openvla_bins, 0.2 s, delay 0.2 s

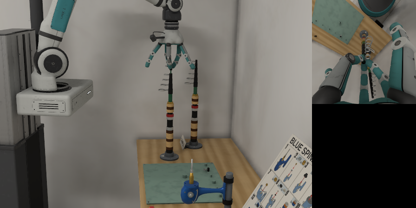R 62 -163 1749, -1 97 24, 25 -23 94, 5, tips 0 -10 146, 93 -31 143, 6 8 146, -6 9 146, -99 -32 141. Camera 681, 1 -97 -25

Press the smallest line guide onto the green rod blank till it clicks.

128 129 128 128 128 128 14 128 128 128 128 128 128 128 128 128 128 128 128 128 128 128
